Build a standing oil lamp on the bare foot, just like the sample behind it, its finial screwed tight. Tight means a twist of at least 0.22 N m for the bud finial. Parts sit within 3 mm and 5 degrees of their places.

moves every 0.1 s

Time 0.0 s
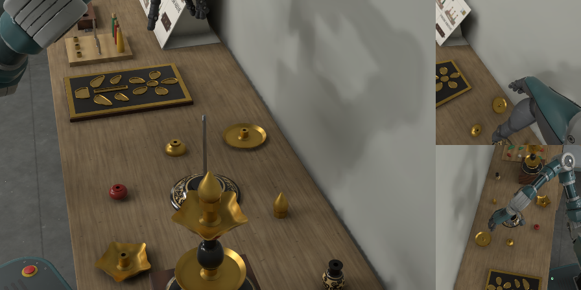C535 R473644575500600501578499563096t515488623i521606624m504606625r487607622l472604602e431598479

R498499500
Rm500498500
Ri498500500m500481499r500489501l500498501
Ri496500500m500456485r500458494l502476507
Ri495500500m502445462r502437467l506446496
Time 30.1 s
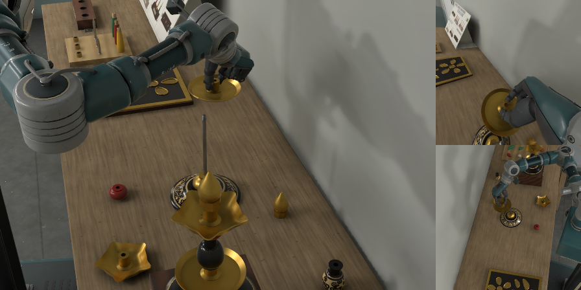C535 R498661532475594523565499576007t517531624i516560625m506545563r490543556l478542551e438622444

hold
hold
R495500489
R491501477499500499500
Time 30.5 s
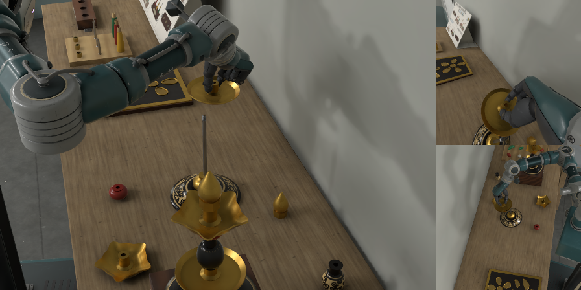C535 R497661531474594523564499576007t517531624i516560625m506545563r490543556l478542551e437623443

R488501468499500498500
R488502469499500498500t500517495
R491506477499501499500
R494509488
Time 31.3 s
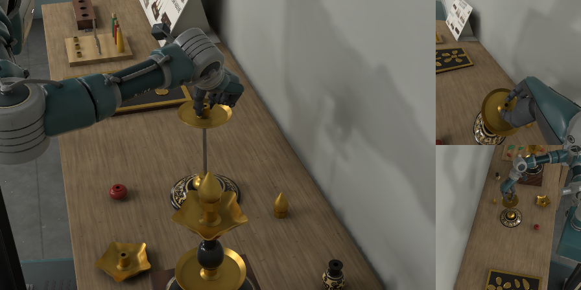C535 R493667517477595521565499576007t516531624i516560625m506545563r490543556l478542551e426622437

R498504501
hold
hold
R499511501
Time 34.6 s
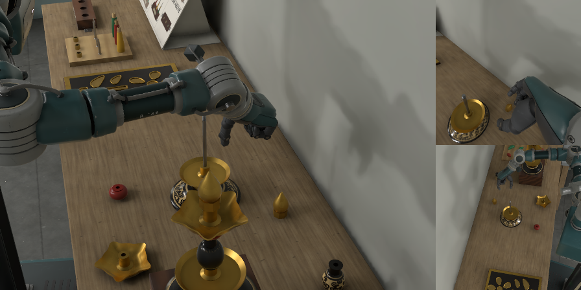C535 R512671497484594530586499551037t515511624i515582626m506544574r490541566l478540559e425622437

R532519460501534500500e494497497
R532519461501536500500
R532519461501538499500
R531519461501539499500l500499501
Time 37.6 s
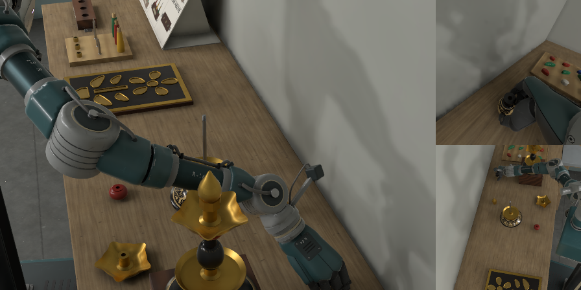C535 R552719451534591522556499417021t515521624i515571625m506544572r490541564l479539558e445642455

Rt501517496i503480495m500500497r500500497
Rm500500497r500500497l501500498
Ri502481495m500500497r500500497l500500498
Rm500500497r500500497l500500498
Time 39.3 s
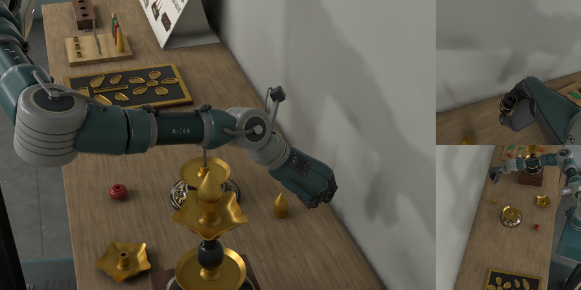C535 R543689481517592536592499461022t514521624i515570625m507545563r490542556l478541551e436627443

R474471540501463500500
R470471538501462500500
R468471536501462500500
R465471534501463500500
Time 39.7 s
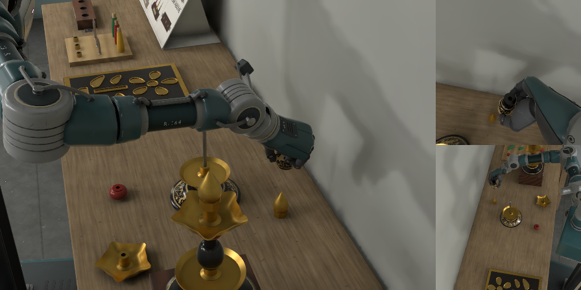C535 R532680495499592540600499506022t514521624i515570625m507545563r490542556l478541551e433624441

R461471531501464501500
R458472526501466501500
R457472524501469500500
R456474521501473500500e496493497
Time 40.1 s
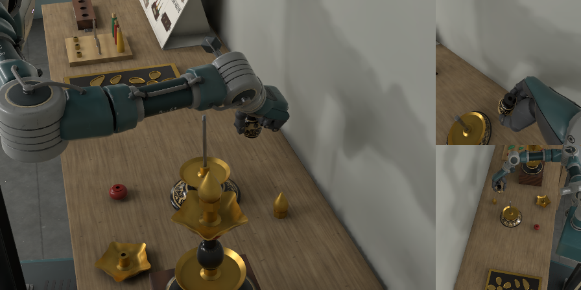C535 R514668508478592534582498557022t514521624i515570625m507545563r490542556l478541551e431623440

R458476519500477501500
R467481514500484501500
R477486510500490501500
R488492505501495501500
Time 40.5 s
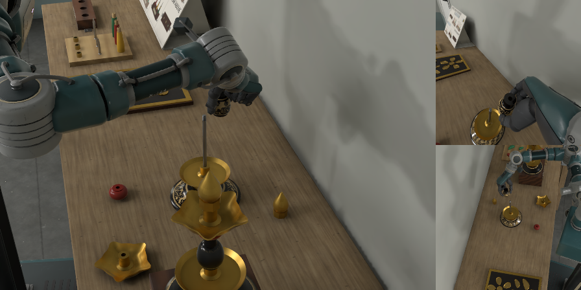C535 R500661513471592528567499574022t514521624i515570625m507545563r490542556l478541551e429621439

hold
hold
R499499501
R497499502
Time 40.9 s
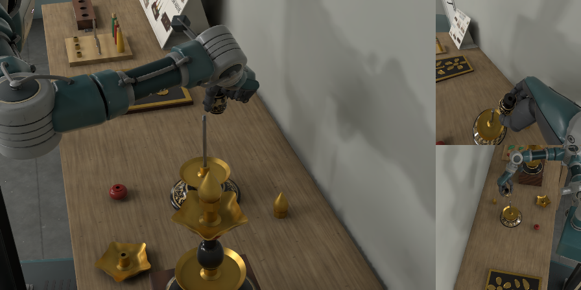C535 R499660514470591528565498576022t514521624i515570625m507545563r490542556l478541551e429621439

R489501507499500500500
R482503511
R482506511
R488508507
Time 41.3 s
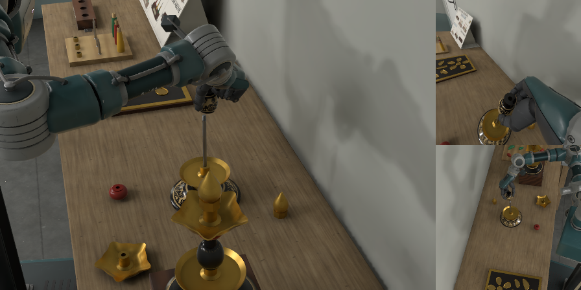C535 R493662517470591527565499576022t514521624i515570625m507545563r490542556l478541551e427621438

R494508504
R498507502
R499506501
R499506501
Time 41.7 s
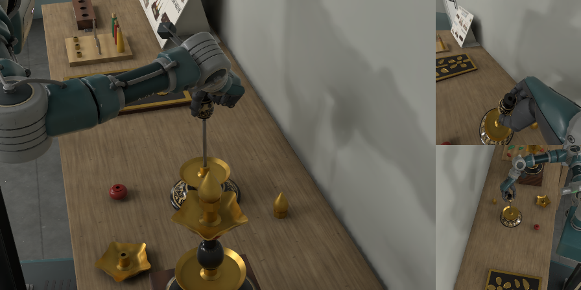C535 R492666517469591527565499576022t514521624i515570625m507545563r490542556l478541551e427622437

hold
R499500501
hold
hold
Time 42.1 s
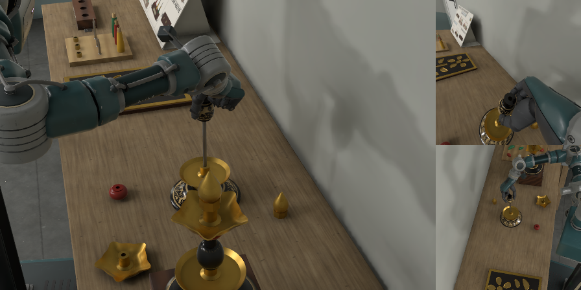C535 R492667518470591527565499576022t514521624i515570625m507545563r490542556l478541551e427622437

R499509501
R499520501
R498533501t503517496r500501500l500501499
R499540501
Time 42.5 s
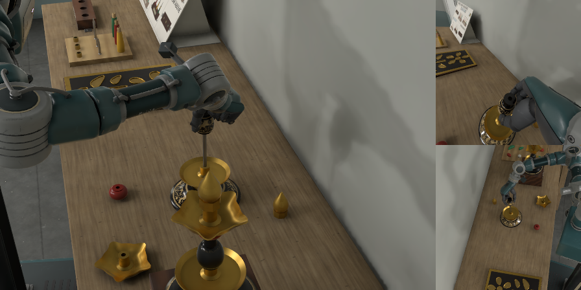C535 R492675518469591527565499576022t514521624i515570625m507545563r490542556l478541551e427624438

R498544501e503511503
R498543502e505510504
R498535502
R498526501
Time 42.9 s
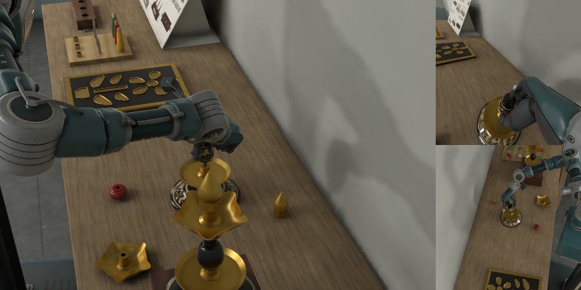C535 R492694518469591527565499576022t514521624i514570625m507545563r490543556l478542551e429629439

R498516501
R498509501
R498503501
hold
hold
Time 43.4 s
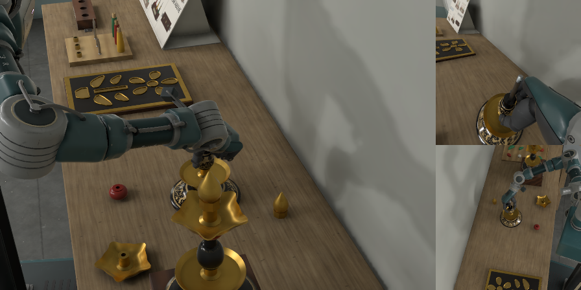C535 R492698518470592527565499576022t514520624i515570625m507545563r490543556l478542551e429631440

R498500502t502509498i502491498
Rt499500500i500499500
R498499502t500499500i500501500
R499497501t500499500i500502500
R501490499t501498500i500502500
R503479497t501498500i500502500
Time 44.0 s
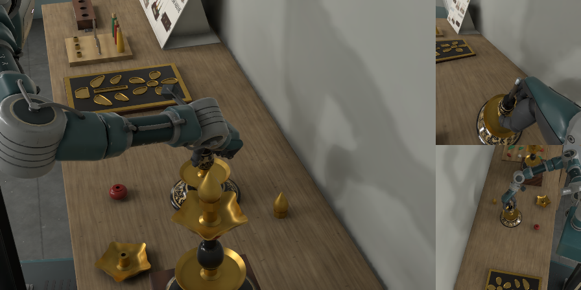C535 R493695517470591527565499576026t514518624i514573625m507545563r490543556l478542551e429630440

R505466496t501492500i500508500m500499504r500499502l500499503
R506456496i500509500m500498507r500498506
R506449495m500498507r500499505l501498506
R504448496m500500506l501499503
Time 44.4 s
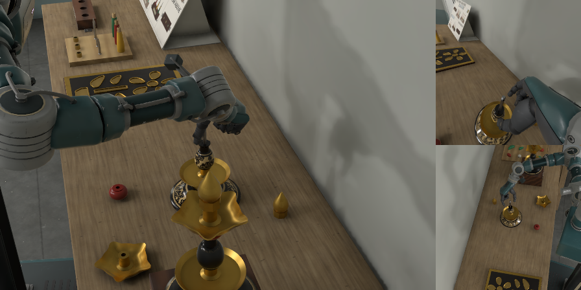C535 R495677515470592527565499576036t515511624i514582625m507543570r490541561l478540555e428626438

R497456504499498500500m500501504r500500502l501498503
R487468514499496500500m500501503r500500502l501499503e501488499
R475488526500491500500r500500502e503495501
R466505533500487500500r500500502
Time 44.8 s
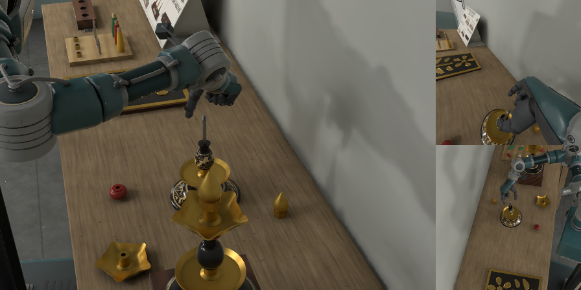C535 R489667522468592523558499582038t515511624i514582625m507544574r490541564l479539558e428622438

R459517535500483500500r500500502l500500501
R457518530500481500500l500500501
R453519519501479499500r500499501
R451519506501478499500r500499501
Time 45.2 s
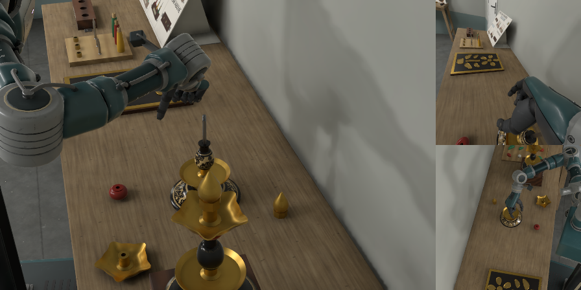C535 R470675531464592514533499594038t515511624i514582625m507544574r490541566l479539559e430625440

R451519491500477500500
R454518480500477500500
R458522476500477500500
R463529476500477500500e487500494
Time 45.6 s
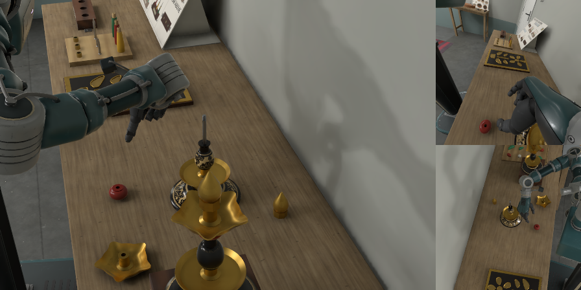C535 R452684523462593501501499600038t515511624i514582625m507544574r490540566l479539559e424626437

R471538481500478500500e497506500
R479545487500480500500e505512504
R487549493500483500500e512518509
R494548498500486500500
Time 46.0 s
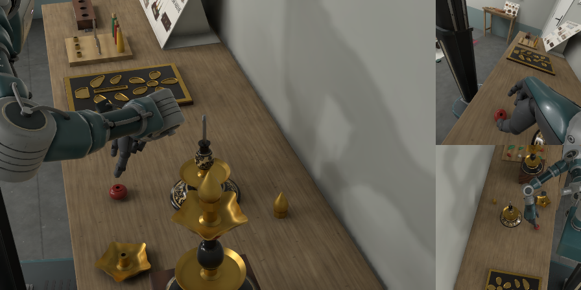C535 R445703517463593492474499597038t515511624i514582625m507544574r490540566l479539559e425631438

R497539501500490499500
R499526501500493499500
R499512501
R499504501
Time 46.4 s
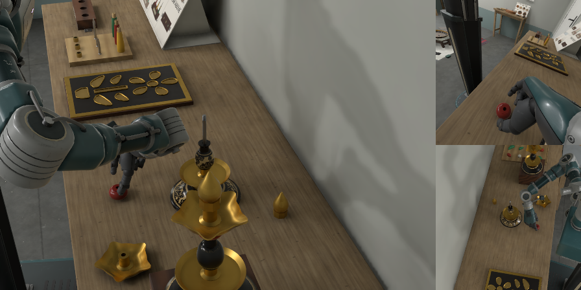C535 R445713517464593489466498594038t515511624i514582625m507544574r490540566l479539559e429637442

hold
hold
R501508500t500503500i500497500
R502516500t500505500i500495500
R501518500t500505500
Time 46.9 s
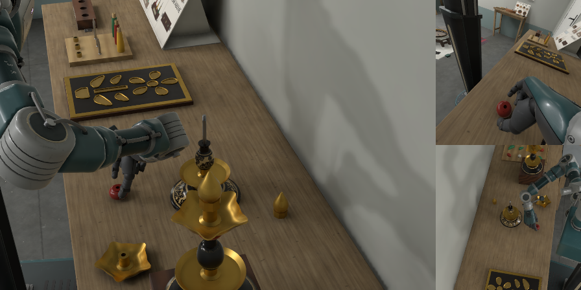C535 R445716517464593489466499594034t515513624i514580625m507544574r490540566l479539559e430638443

R499514501t500504500i500495500
R499508501t500504500i500494500
hold
Rt500504500i500497500
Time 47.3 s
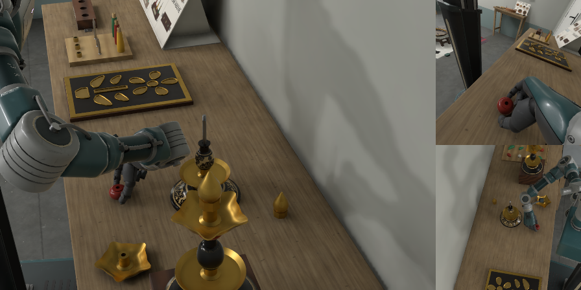C535 R445720517464593489466499594027t515517624i514575626m507544574r490540566l479539559e430640444

R499500500t500504500i501500500
Rt500504500
Rt500504500
Rt500502500i500493499
Rt501508499i501487498m500500498r500500498l500501498
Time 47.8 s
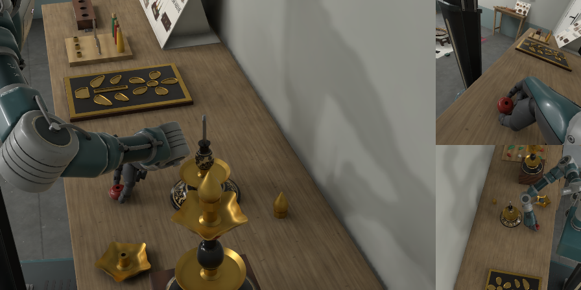C535 R445720517464593489466499594023t515521624i515575626m507544574r490540566l479539559e430640443

Rt501515497i502481496m500500497r500500497l501500497
Rt501516496i502482496m500500497l501500497
Rt501518496i502482496m500500497r500500497l501501497
Rm500500497r500500497l501500497
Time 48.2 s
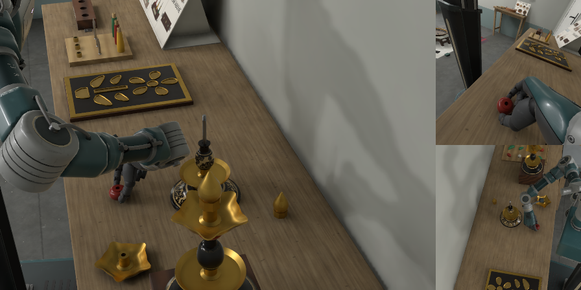C535 R445720517464593489466499594022t515522624i515572625m507544570r490540562l479540556e430640443

Rm500500497l500500498
R499498501m500500497r500500497l500500498
R499490501
R500479501m500500497r500501497l500501498
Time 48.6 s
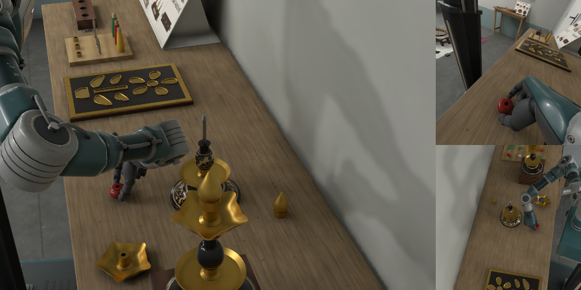C535 R445718517465593489466499594022t514521624i515572625m507544566r490540559l479540553e430640443

R500464501
R499453501t502518496m500500497r500501498e494480491
R500447501t503518496m500501498r500501499l500501499e494478491
R502446502e495479492
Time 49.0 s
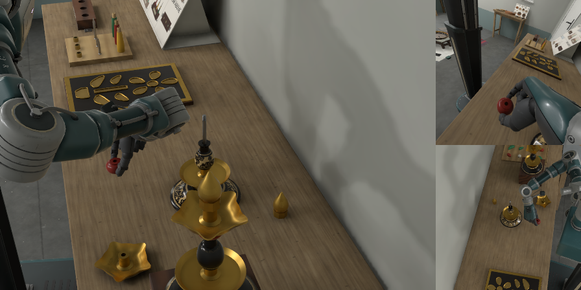C535 R446699517465593489466499594022t515521624i515572625m507544563r490541557l478541552e428632440

R510447503
R518450505r499501499l500501499
R528456508
R536462510
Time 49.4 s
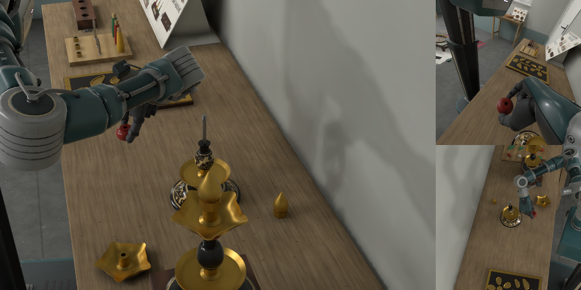C535 R455679519465593489466498594022t515521624i515572625m507545563r490542556l478542551e431627440

R541467511499501500500
R543469512e530494519
R542471511e530493521
R539473510e528494522
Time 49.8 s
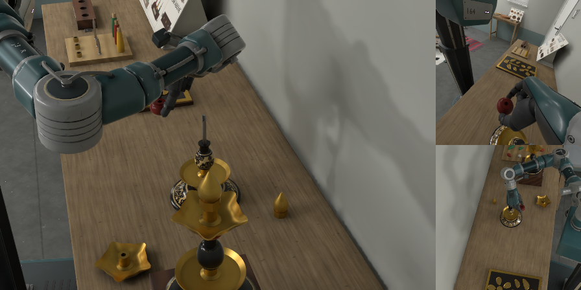C535 R472666523464593489467499594022t515521624i515572625m507545563r490542556l478542551e443625448

R530479508e522494518
R520485507
R509492504
hold
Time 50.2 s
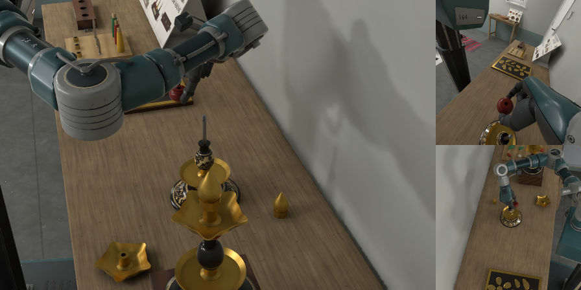C535 R480661525464593489467499594022t515521624i515572625m507545563r490542556l478542551e450624454

hold
hold
hold
R508500496
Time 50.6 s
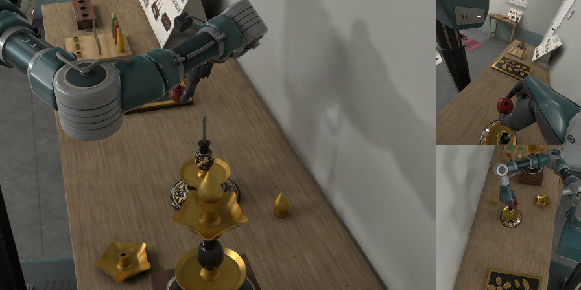C535 R480661525464593489467499594022t515521624i515572625m507545563r490542556l478542551e450624454

R517501491
R525502486
R527503486
R521505489499500501500
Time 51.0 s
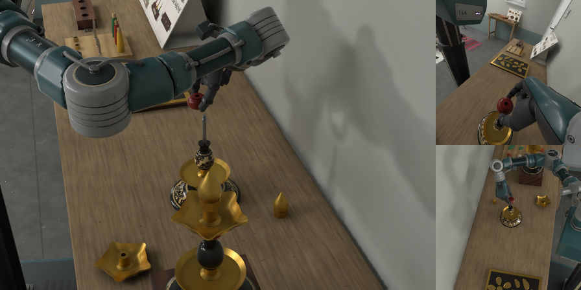C535 R491663519464593489467498594022t515521624i515572625m507545563r490542556l478542551e452624457

R511508494
R503508498
R500506500500500499500
R499506501
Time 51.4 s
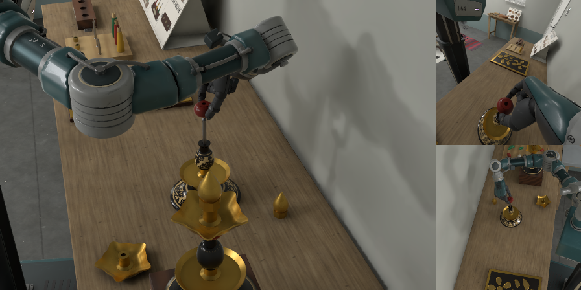C535 R493666518464592489467499594022t515521624i515572625m507545563r490542556l478542551e454625458

R499507502
hold
R499501501
hold
hold
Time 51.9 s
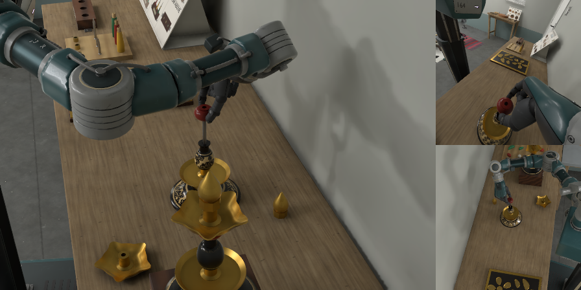C535 R493668518464593489467499594022t515521624i515572625m507545563r490542556l478542551e453626458

R498511501
R498524501t501518496r500501500
R498533501e499510502
R499532501
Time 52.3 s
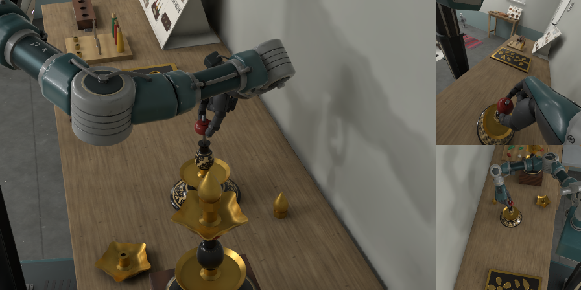C535 R493678518464592489467499594022t515521624i515572625m507545563r490543556l478542551e453629459

R499524501
R499514502
R499505502
R499501501
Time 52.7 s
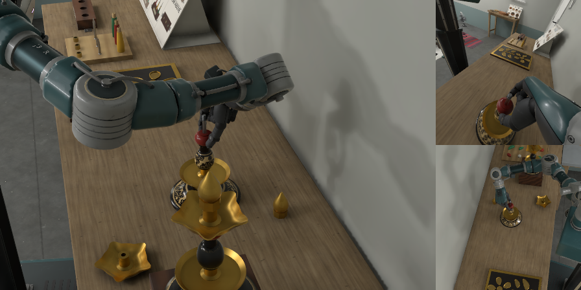C535 R493684518464593489467499594022t515521624i515572625m507545563r490543556l478542551e453632460

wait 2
Rt501514497i502487497
Rt500505499i500495499
R498500501t500499500i500501500
R499498501t500499500i500501500
R501490501t500498500i500502500
R504480502t500498500i500502500
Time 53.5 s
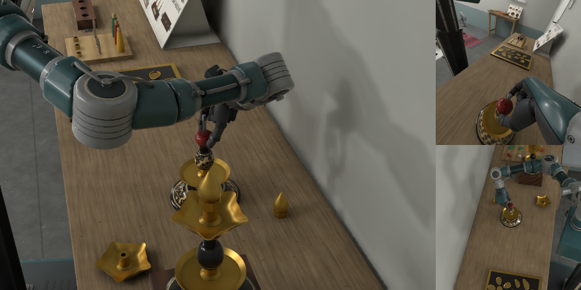C535 R493683518464592489467499594025t515519624i515574626m507545563r490543556l478542551e453631460

R507466504i500503500m500500501
R510456505i500502500m500499505r500500503l500499501
R511449506m500500506r500500504l501498505e510479508
R508447504500499500500m500500506r500497507l500498504e510477508
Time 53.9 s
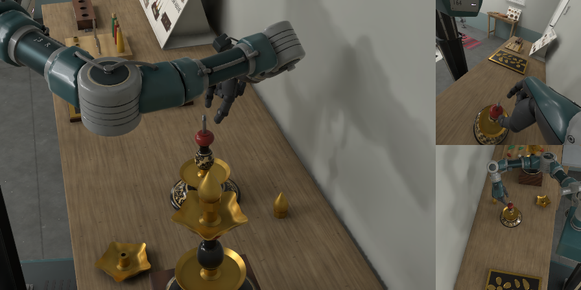C535 R497666520464593489467499594028t515518624i515576625m507544567r490543558l478541552e457625462

R500447497500498500500m500500506r500498505l501498506e503478501
R490454488500498500500r500500503e497481493
R479478477500497500500m500499503r500500502l501499504
R472506468499496500500r500500502
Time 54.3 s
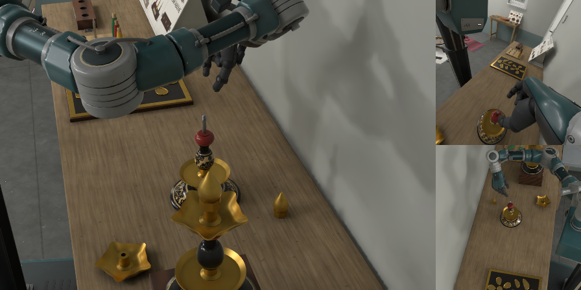C535 R494649515465593488464499593028t515517624i515576625m507544573r490541564l479539558e455618459

R470526465500496501500
R471533467500496501500m500500501r500499501
R472536469500495501500r500499501
R472536469500495500500
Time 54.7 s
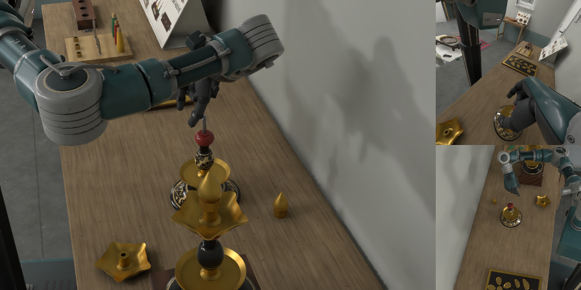C535 R483661500465593486458499591028t515517624i515576625m507543574r490540566l479539559e443623448

R472535468500495500500
R473535468500495500500
R473535468500495500500
R472535469500496500500e475499486
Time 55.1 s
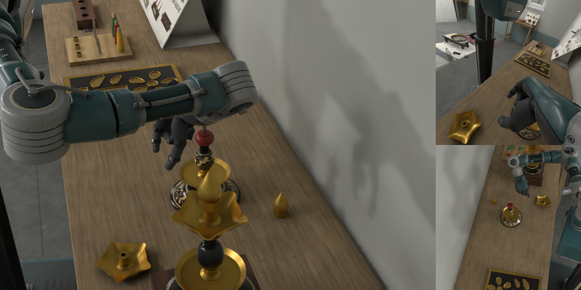C535 R473675488466593484453499588028t515517624i515576625m507543574r490540566l479539559e431625440

R472535468500496500500
R473535469500496500500
R473536469500496500500
R474537471500496500500
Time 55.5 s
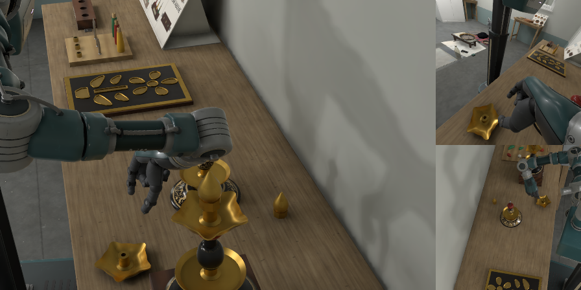C535 R461692473467593481447498585028t515517624i515576625m507543574r490540566l479539559e421625435

R479541476500496500500
R485542483500497500500
R491535492500498500500
R495525497
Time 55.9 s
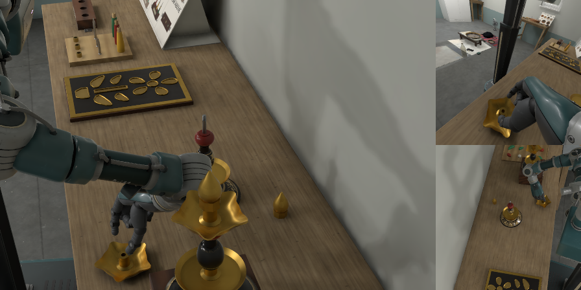C535 R455708465468592480444498583028t515517624i515576625m507543574r490540566l479539559e419628435

R498513500
hold
hold
hold
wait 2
